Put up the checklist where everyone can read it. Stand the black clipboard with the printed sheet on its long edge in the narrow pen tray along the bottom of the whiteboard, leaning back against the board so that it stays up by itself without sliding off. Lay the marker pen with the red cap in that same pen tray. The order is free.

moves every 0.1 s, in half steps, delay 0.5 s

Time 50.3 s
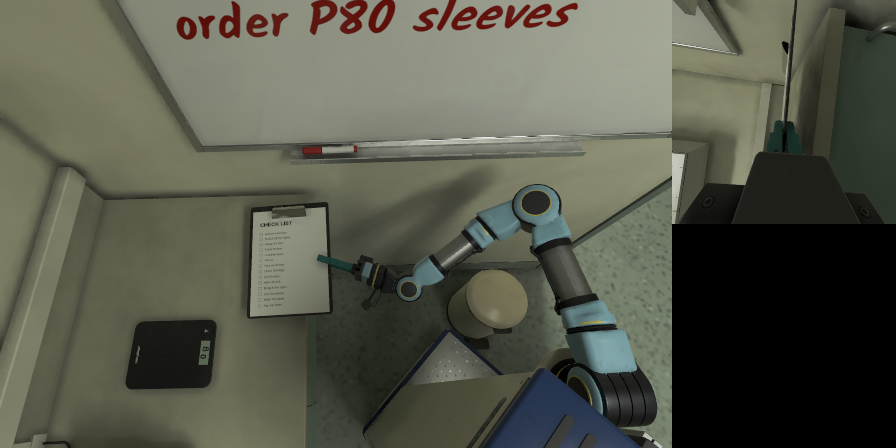C567 R484750334405504531507600506004e616707350

R541426499524482480500
R544426504524484482500
R546428506524484482500
R545428510524482482500
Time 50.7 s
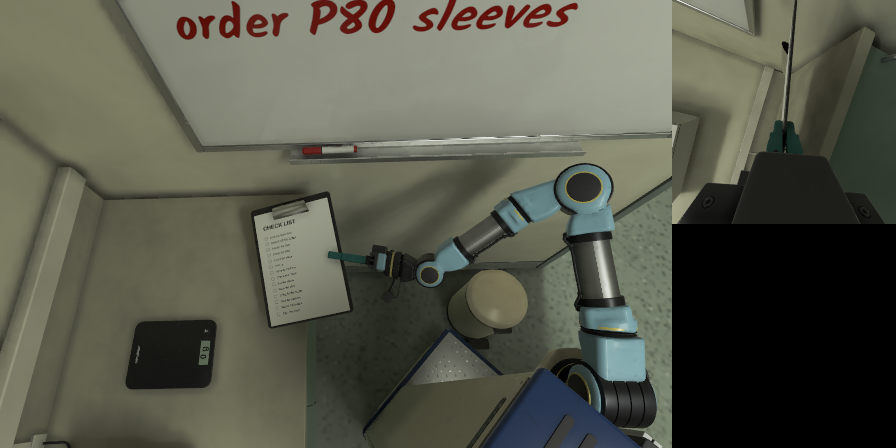C567 R492734331403516520520595524004e625676345

R544428514524484482500
R546428516524484482500
R545428518524482482500
R547428523524482482500
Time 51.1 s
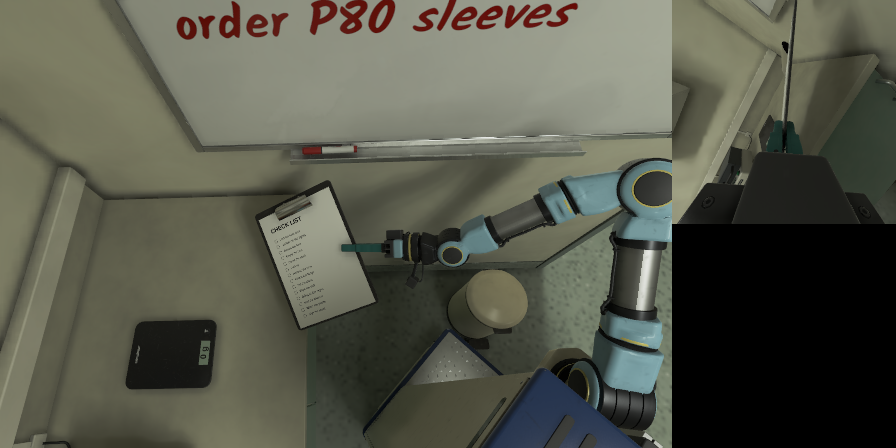C567 R501719331405530510531585543004e637651332

R546428525524484482500
R546426525524484482500
R548426527524482482500
R548428527523482484500
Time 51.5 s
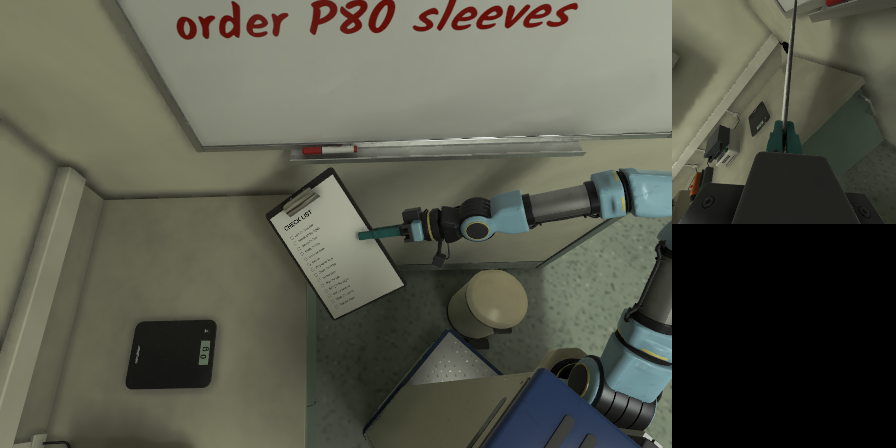C567 R511704333410544503537570561004e650640320

R546428529523482484500
R546426527524482482500
R548426529524482482500
R548428529524482482500
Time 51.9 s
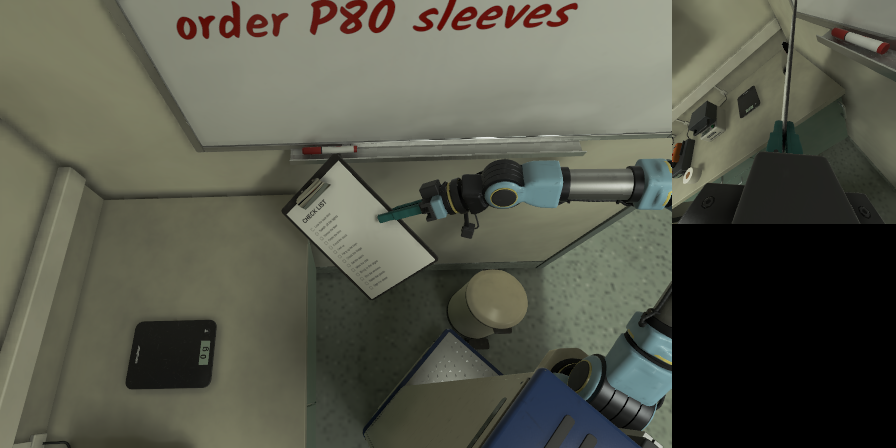C567 R522689338419559501538551577004e659638315

R546428529524482482500
R546428529524482482500e481490493
R547428531524482482500e479490494
R547434535524482482500e474488495
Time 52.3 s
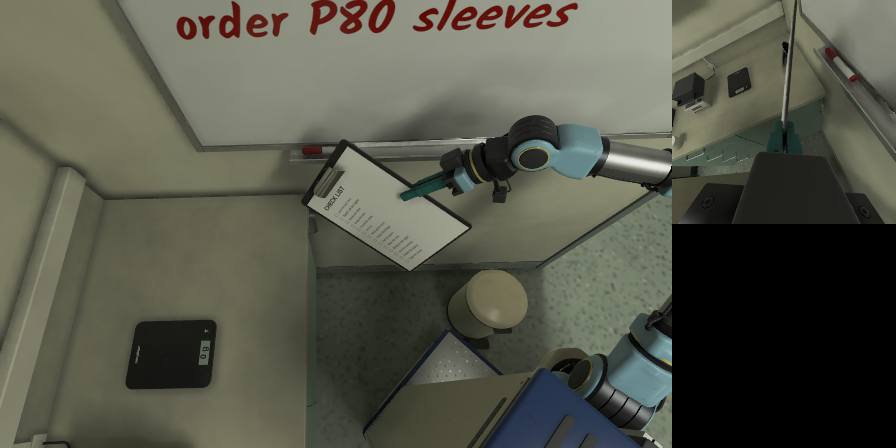C567 R531677343428569501533534588004e661636312

R545442541524482482500e472488497
R545460553522482482500e473494505
R542476560522484482500e476500512
R537492566521486485500
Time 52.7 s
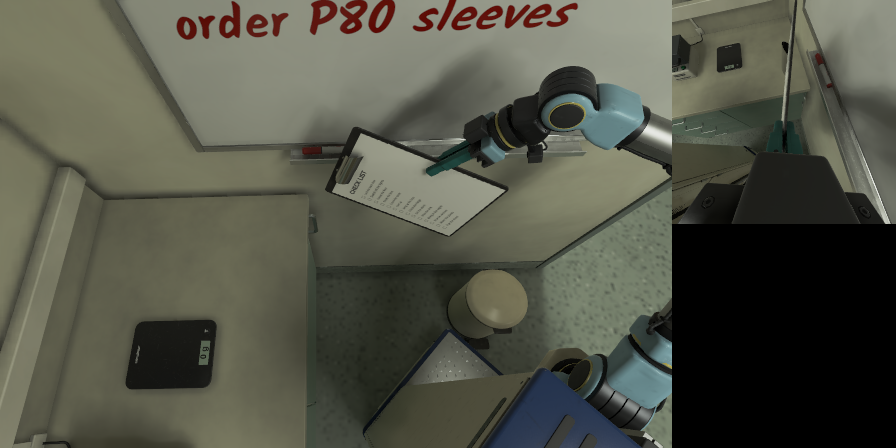C567 R543660350441581505523510597004e658633309

R533506567519488487500
R525518555512492492500
R517520540507494495500
R511512520
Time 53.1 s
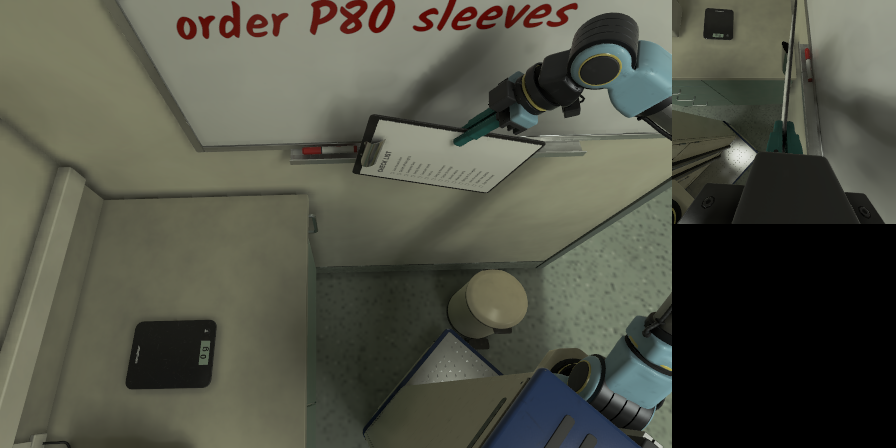C567 R552649357452587511511493599004e652631308

hold
R498498498
hold
hold
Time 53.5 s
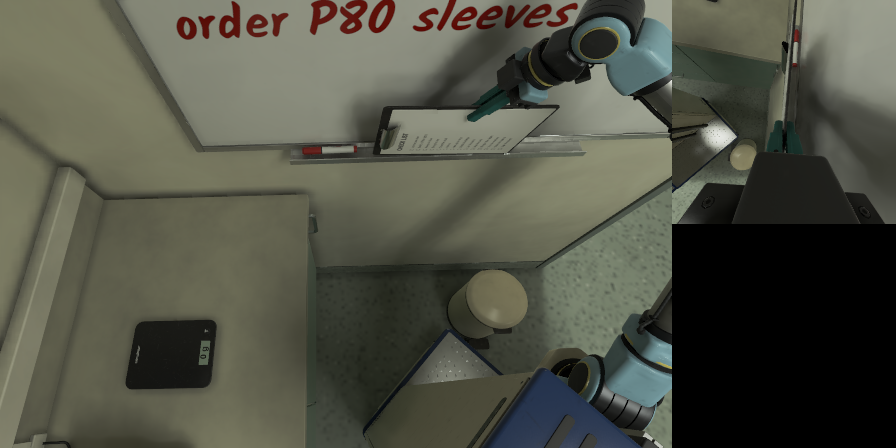C567 R560648370462590519500479598004e649632311

hold
hold
hold
hold
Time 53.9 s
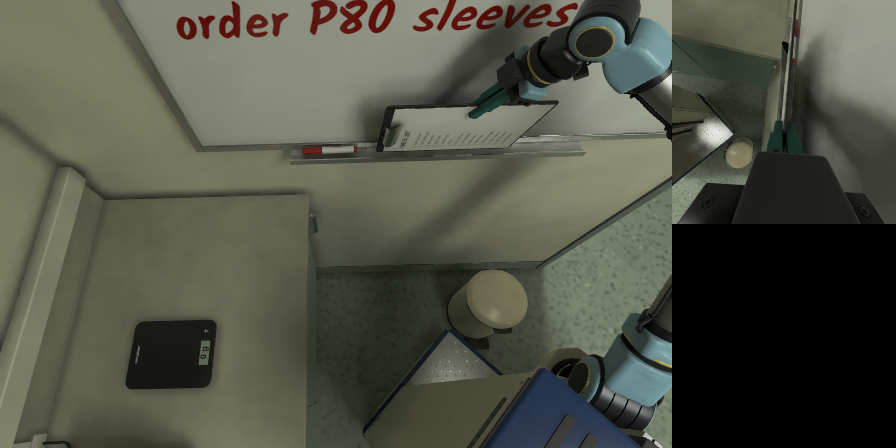C567 R562651374463591520498478597004e650633313

R500498500500500500500
R500502502498500500500
R499506504
R501508504
R502508502
R502508500
R500508500498500502500
R500508498
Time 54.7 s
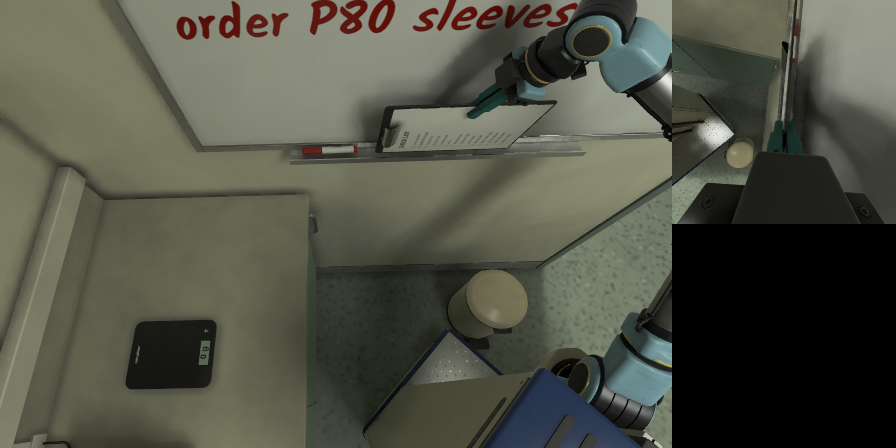C567 R562652375463591519497479598004e649633313

R500508498500500500500
R500508498
R500508500
R502508500
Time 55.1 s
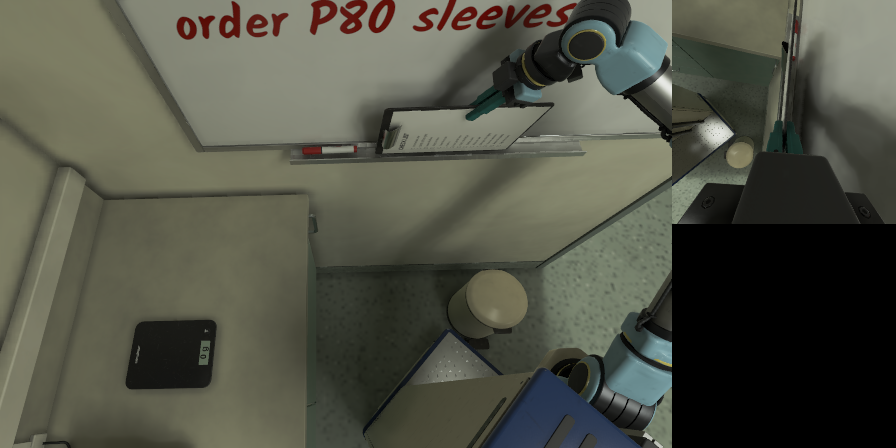C567 R562654375463591519497479598004e650634314

R500496498
hold
hold
hold
